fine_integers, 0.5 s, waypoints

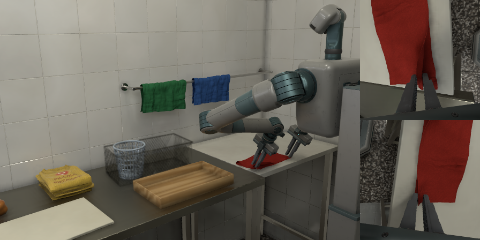R 461 -251 27, 43 5 -90, 89 9 44, 13. L 455 14 27, 44 5 -90, -89 -10 -44, 14. Base. Camera -841 1286 710, 83 -51 -24, -53 -85 -2
46105,-25148,2673,18732,20832,4807,1315,45526,1437,2730,-20653,18502,-4283,1443,0,0,0

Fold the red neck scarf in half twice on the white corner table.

46096,-25208,3055,18701,20802,4807,2789,45584,1509,3390,-20658,18482,-4328,3497,-1,10,-2
